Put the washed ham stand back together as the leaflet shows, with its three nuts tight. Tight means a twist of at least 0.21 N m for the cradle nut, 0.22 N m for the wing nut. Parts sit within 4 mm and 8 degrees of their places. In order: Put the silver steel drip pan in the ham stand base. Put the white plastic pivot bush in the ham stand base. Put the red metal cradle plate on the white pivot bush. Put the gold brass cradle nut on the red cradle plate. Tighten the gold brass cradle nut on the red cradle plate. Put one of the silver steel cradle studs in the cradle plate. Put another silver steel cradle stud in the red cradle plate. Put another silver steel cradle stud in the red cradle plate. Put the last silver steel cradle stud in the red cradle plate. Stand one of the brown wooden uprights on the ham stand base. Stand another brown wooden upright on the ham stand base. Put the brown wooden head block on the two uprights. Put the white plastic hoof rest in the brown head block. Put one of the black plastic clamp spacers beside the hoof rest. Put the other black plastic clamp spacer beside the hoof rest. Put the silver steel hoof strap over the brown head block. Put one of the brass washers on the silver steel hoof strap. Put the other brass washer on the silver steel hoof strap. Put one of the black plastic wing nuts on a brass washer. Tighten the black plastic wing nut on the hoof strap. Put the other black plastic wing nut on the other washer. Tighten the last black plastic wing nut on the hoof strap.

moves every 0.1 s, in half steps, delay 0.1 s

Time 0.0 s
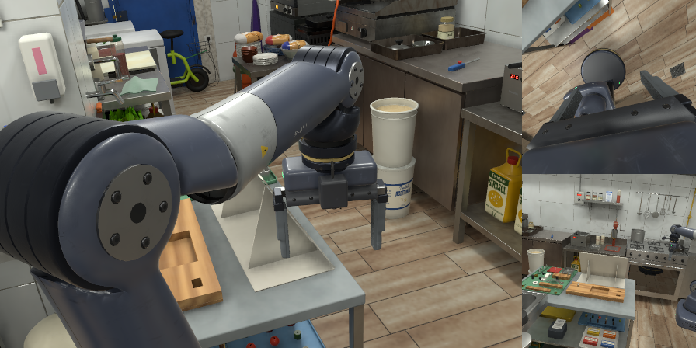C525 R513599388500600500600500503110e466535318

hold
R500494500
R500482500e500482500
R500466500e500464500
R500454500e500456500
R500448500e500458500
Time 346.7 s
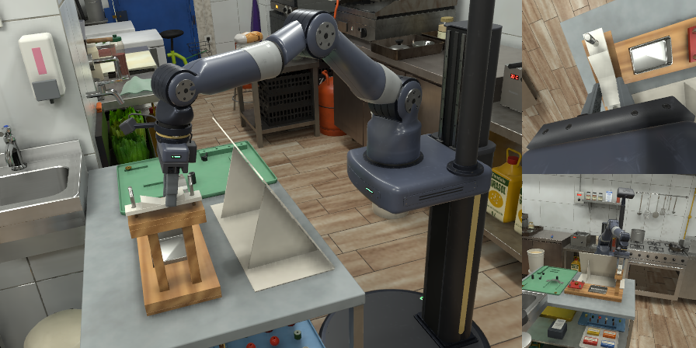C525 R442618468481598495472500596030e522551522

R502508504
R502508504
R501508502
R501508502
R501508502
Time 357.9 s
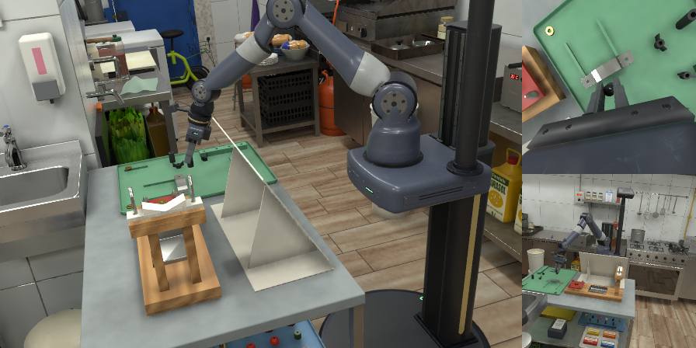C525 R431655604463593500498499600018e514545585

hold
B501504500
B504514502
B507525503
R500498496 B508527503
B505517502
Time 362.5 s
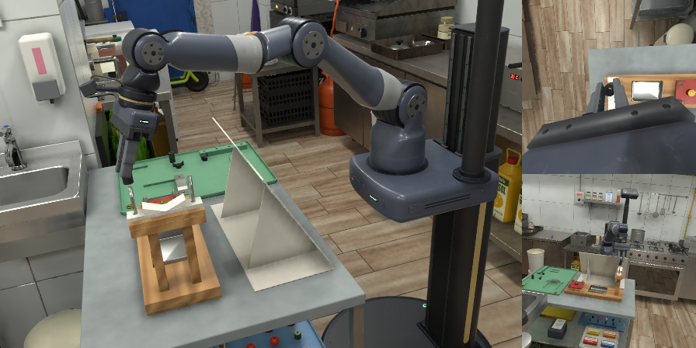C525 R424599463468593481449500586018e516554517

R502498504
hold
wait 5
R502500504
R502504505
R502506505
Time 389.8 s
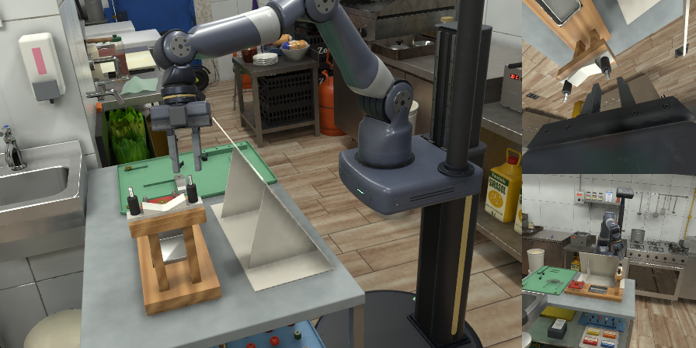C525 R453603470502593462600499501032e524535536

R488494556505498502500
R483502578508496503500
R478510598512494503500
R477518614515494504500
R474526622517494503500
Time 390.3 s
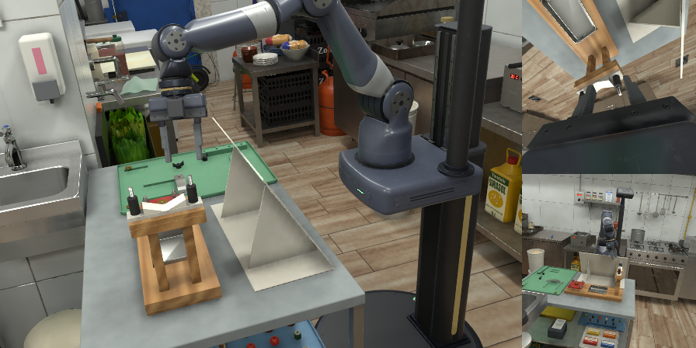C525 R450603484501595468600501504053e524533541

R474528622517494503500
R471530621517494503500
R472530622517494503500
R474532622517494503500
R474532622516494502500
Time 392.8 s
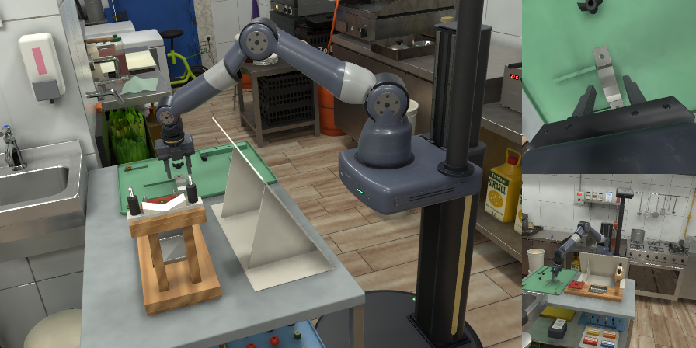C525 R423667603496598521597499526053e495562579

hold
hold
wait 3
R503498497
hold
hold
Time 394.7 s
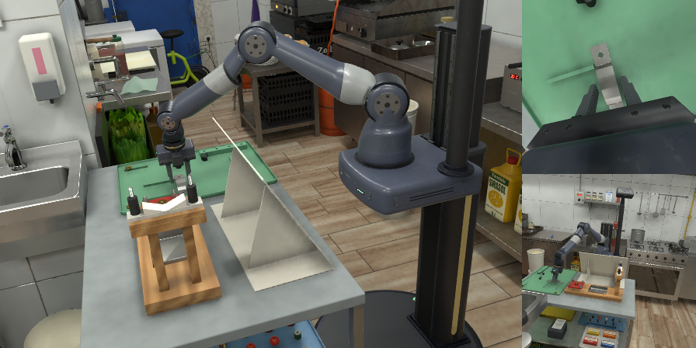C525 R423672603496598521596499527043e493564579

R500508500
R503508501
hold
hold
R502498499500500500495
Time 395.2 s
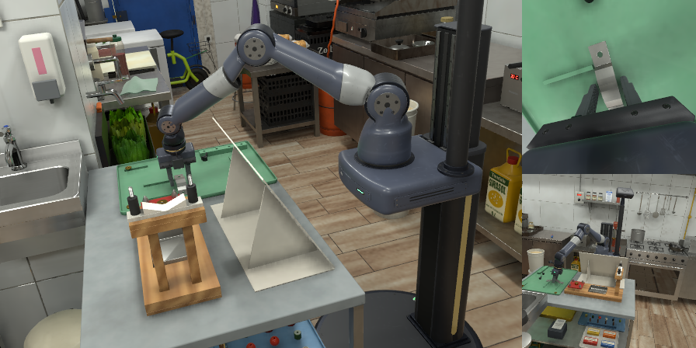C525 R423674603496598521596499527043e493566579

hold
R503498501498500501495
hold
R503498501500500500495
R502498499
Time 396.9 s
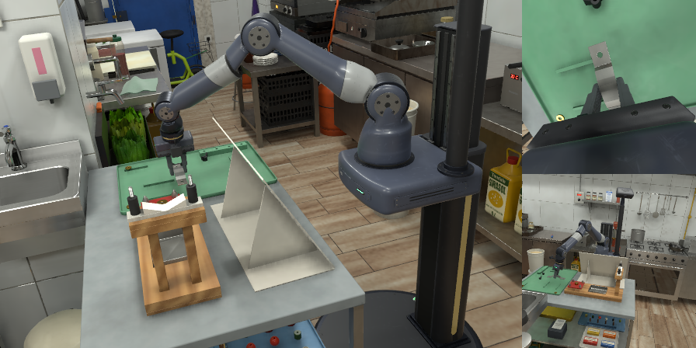C525 R423661599495598520595499531030e497557577

R510408434497478497500
R512408429499476498500
R514412424499476498500
R511420418497474497500
R512430411497470497500
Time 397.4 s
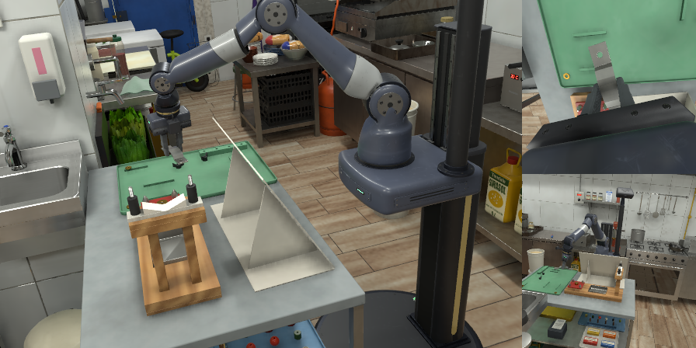C525 R425637581492598517587498550030e507543568

R514442406497468497500
R515452397497466499500
R515460392497464499500
R517464391497462499500
R517464391497462499500
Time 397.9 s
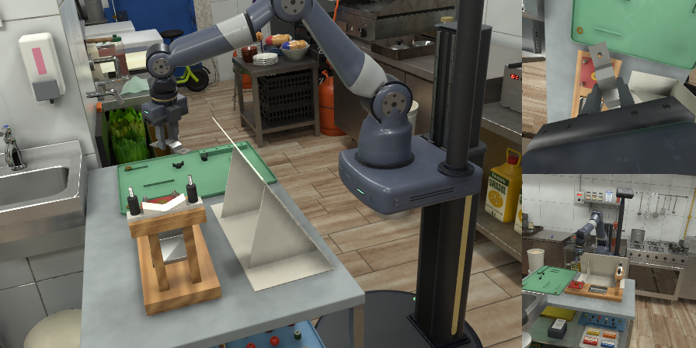C525 R428622553490599512567498574030e514537557

R517466391497462499500
R517466391498464501500
R514464390498464501500
R515464392498462501500
R515466392499462503500
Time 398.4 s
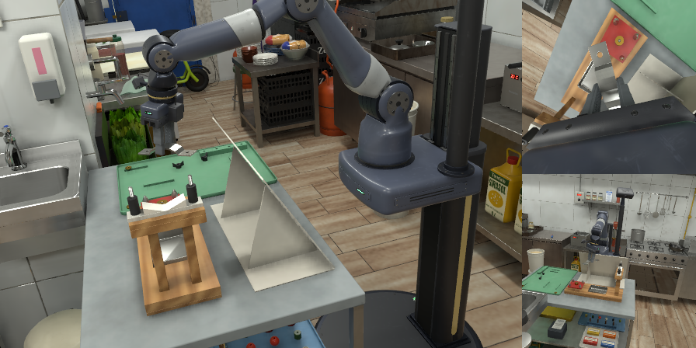C525 R432613522486599507536499593030e518536546

R516464390499462503500
R517464391499462503500
R516466394499464503500
R516470399499466503500
R514476406500468504500
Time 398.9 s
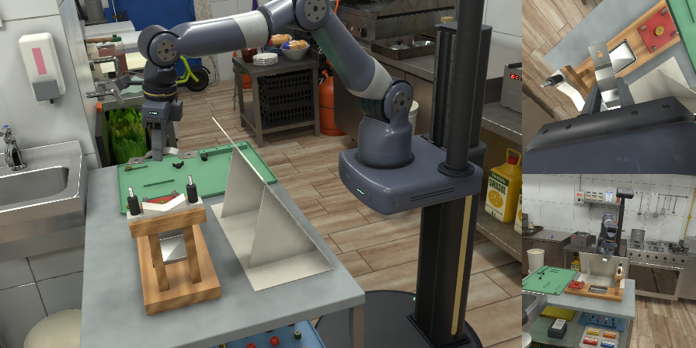C525 R436604492483599501500499600030e519539534

R513486422500472504500
R512498433499476503500
R507508453499484503500
R505512467499488503500
R506512480500492500500
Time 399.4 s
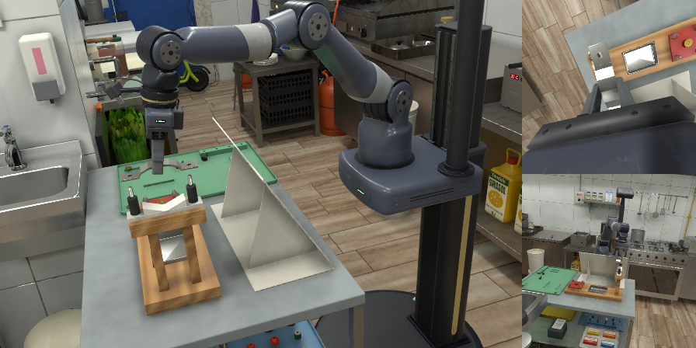C525 R438602471480598497476499597030e518547524

R504508489500496500500
hold
hold
hold
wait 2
R501498506
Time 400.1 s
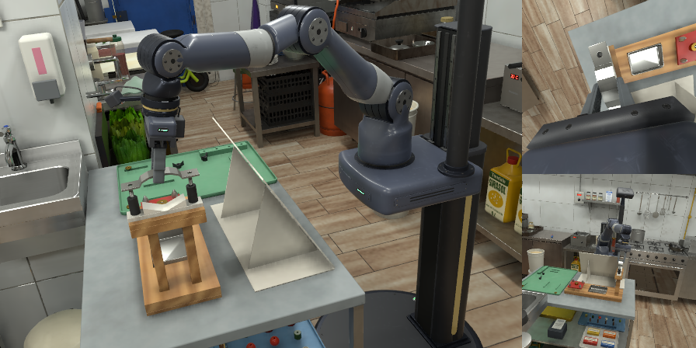C525 R439604467480598496472499596030e518548522

hold
hold
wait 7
R503500503498500501500
R503504503496500502500
R502506504
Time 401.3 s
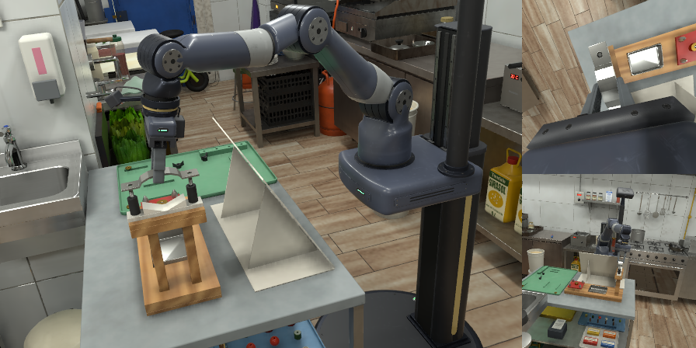C525 R439605467480598495472499596030e518548522

R502506504
R502508504
R502508504
R501508502
R501508502
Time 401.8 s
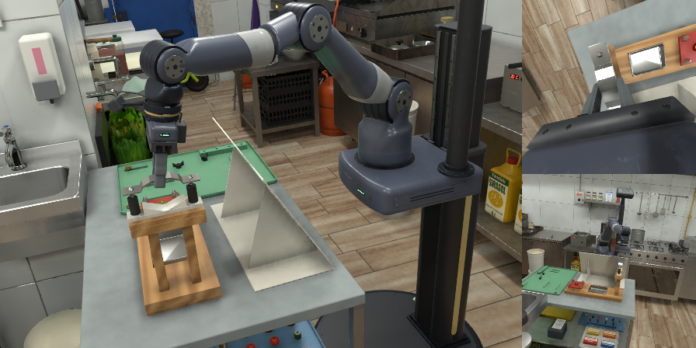C525 R439607468480598494472500596030e519547523

R503508503
R503508503
R502508504
R502508504
R502508504
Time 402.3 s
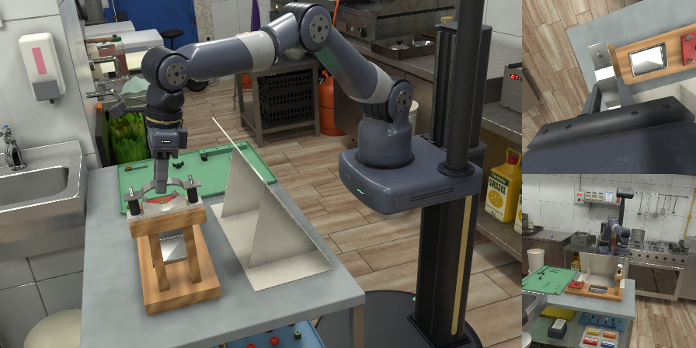C525 R439610467479598494472500596030e518547523

R501510502
R501498502
hold
R502498504
hold
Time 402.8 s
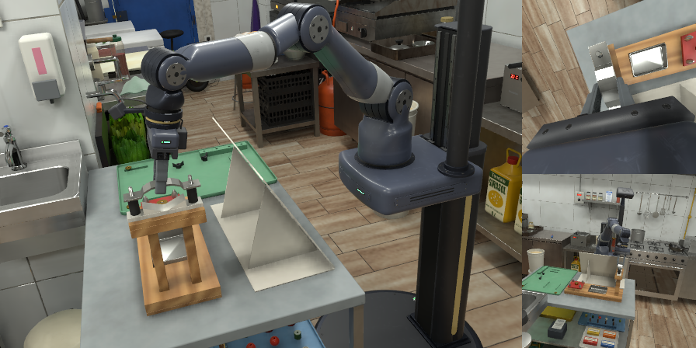C525 R439610467479598494472500596030e518547522

hold
hold
R503498503499500498515
R503498503499500498512
hold
hold
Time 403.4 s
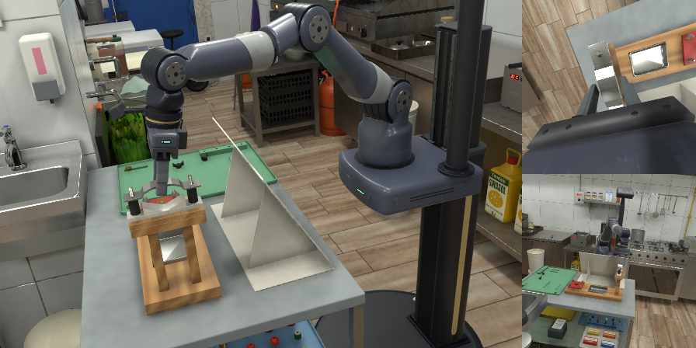C525 R439610467480598494472500596042e518547523

R502496504
R502490504
R501482502
R501472502
R502468504
R502470504
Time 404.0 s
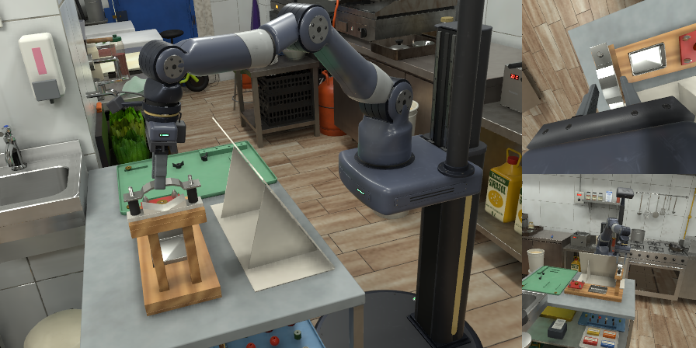C525 R439607467480598494472500596042e518548523

R502480504
R503490503
R503496503
hold
hold
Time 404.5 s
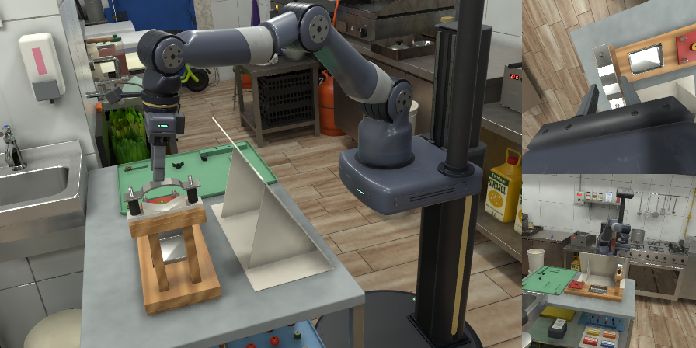C525 R439603467480598494472500596042e518547523

R502490504
R502480504
R502474504
R502472504
R502474504
R502478504
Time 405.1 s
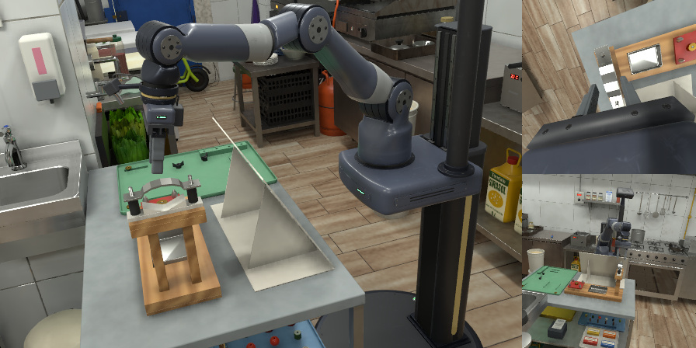C525 R439598468480598494472500596042e518548522

R502486504
hold
hold
B500499500
B500492500
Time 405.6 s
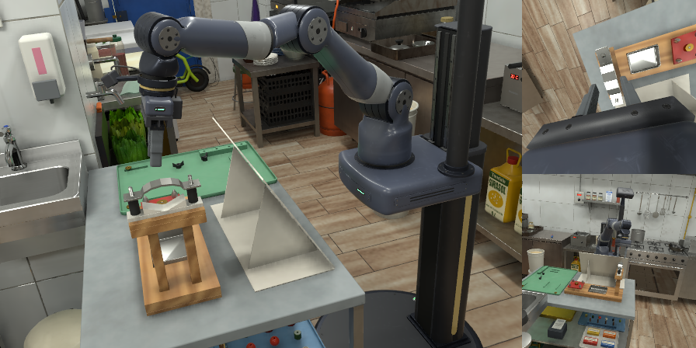C525 R439595468480598494472500596042e518548522

B500480500
B500466500
B500455501
B500447501
B500442500
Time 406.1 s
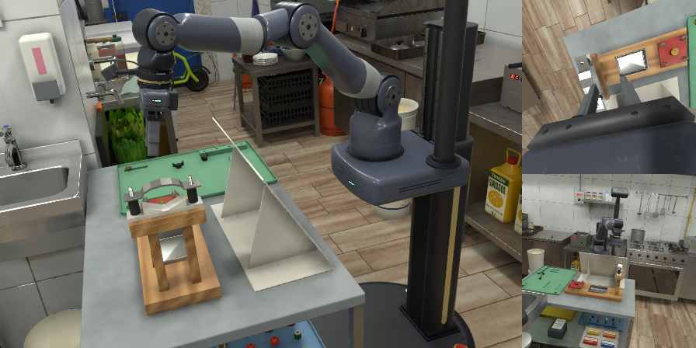C525 R435595481480598494472500596042e514548536

B500442500
B500444501
B500451501
R503498501 B500462500
B500473500
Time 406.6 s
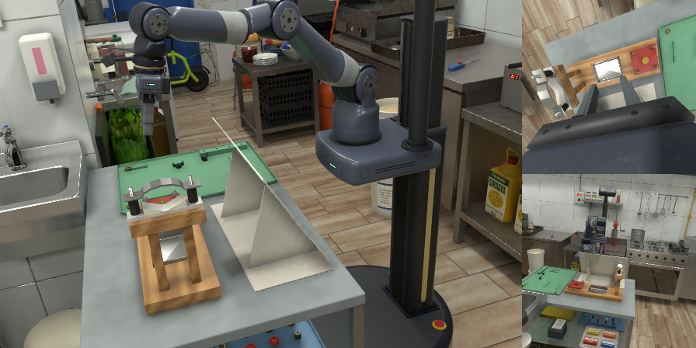C525 R426595512480598494472500596042e506548564

B500487500
hold
hold
hold
hold
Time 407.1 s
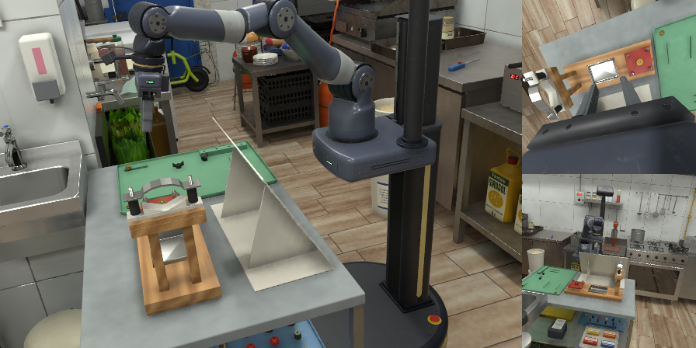C525 R425595516480598494472500596042e504548571

hold
hold
R495506513
R487518524499500503500
R478532539
R468544552500500504500
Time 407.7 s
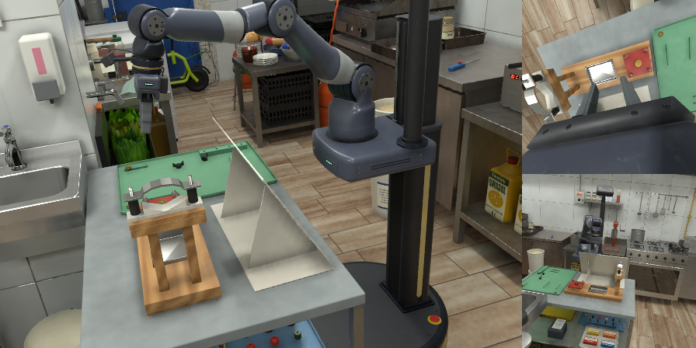C525 R423598518480598494472500596042e504547573

R458562567499500507500
R454572573499500507500
R451580577498500505500
R451584575498500505500
R452586574499500507500
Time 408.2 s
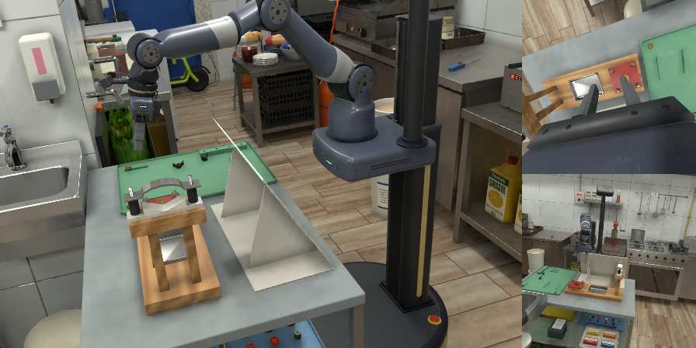C525 R413613534475597493472500596042e500545581

R454588573499500507500
R457586570499500507500
R455588571499500507500
R456586568499500507500
R458586567498500505500
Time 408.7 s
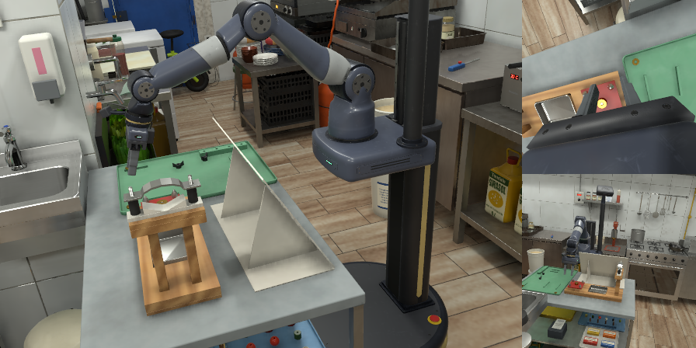C525 R399640555469595492472499596042e491552588

R464576556498500505500
R470568546500500504500
R480556533500500504500
R486548526
R491542519
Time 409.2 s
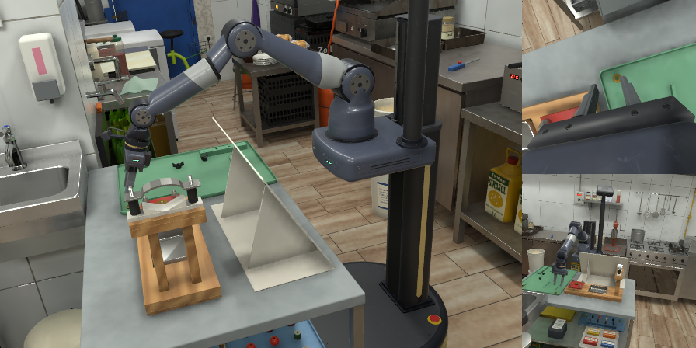C525 R390660569466594491472499596042e482564594

R493532514
R497522508
R498512505
R500506504501500502500
R501500502
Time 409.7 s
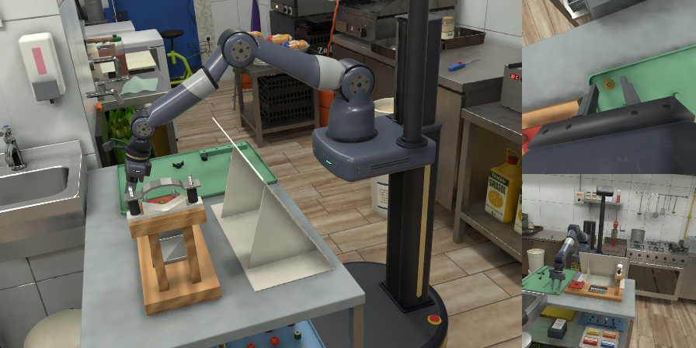C525 R388670573465593491472499596042e478570595

hold
hold
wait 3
R502498499
hold
hold
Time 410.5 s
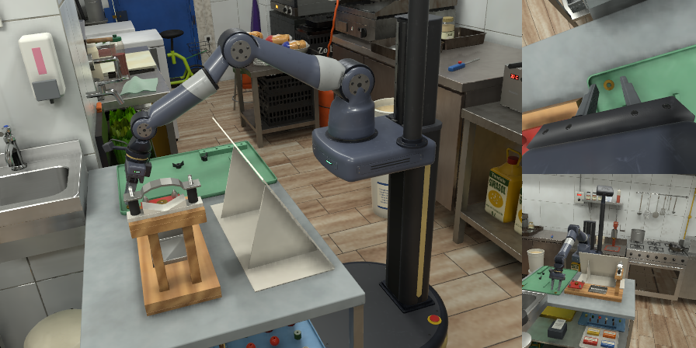C525 R388670573464593491472498596042e478569595

hold
R500500500498500501496
R499502498
R497504499498500501496
R497506497498502501496
R497508499
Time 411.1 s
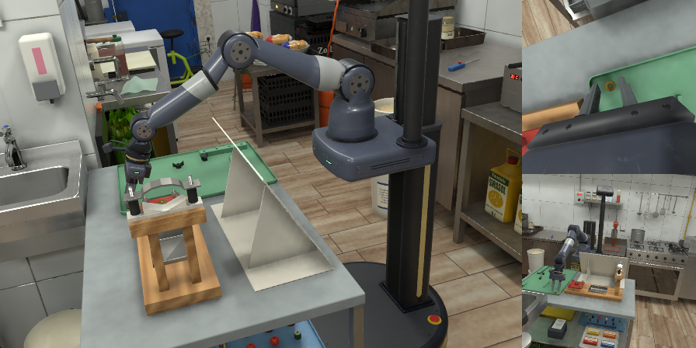C525 R387670572464593490472499596036e478570595

R500508500
R502508499
R502510499
R503510501
R501508502
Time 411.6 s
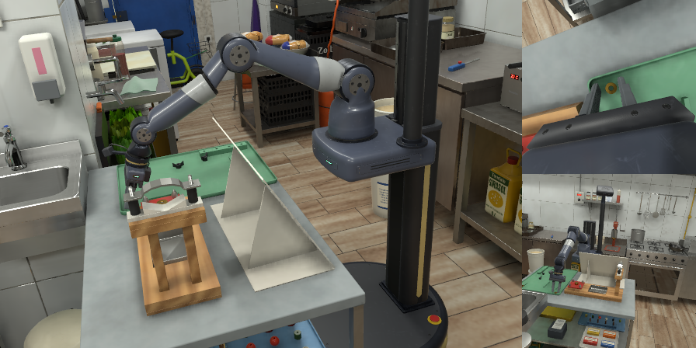C525 R387673572464593490473500596034e477573594

R501508502
R501508502
R501498502
hold
hold
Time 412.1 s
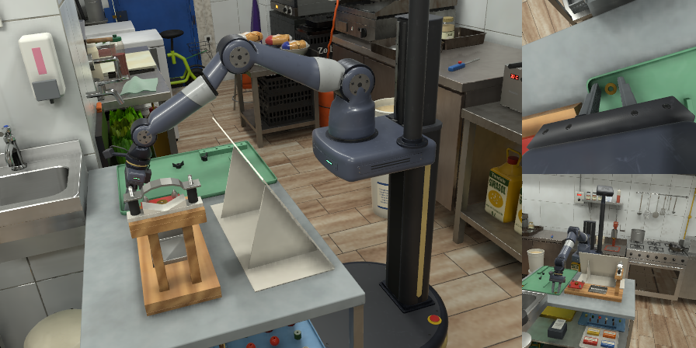C525 R387674572464593490473500596034e477573594

hold
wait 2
R503498501500500500496
hold
R501498502500500500496
hold
